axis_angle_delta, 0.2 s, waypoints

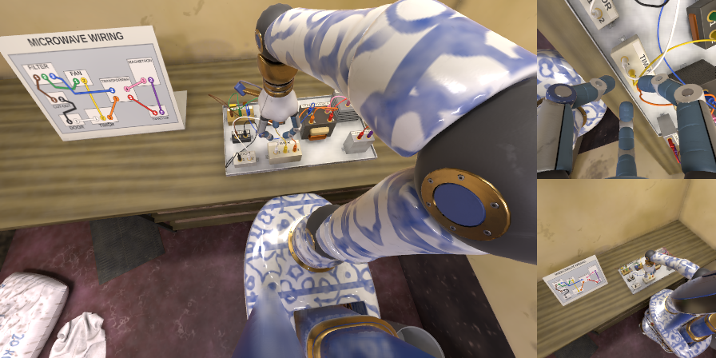R 336 79 1005, 2 -3 -100, 52 -85 4, 30, tips 0 -23 147, 20 12 146, -20 11 146. Base. Head -7 66. Camera -1 144 1456, 41 -5 -91, -12 -99 0

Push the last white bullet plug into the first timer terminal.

position: 0.1 0.0 -0.4; rotation: -0.86 0.24 0.44 0.1; gripper: 3.1; thumb: 0.0 0.0 0.0; index: 0.0 0.0 0.0; middle: -0.1 0.0 0.0
base: 0.0 0.0 0.0
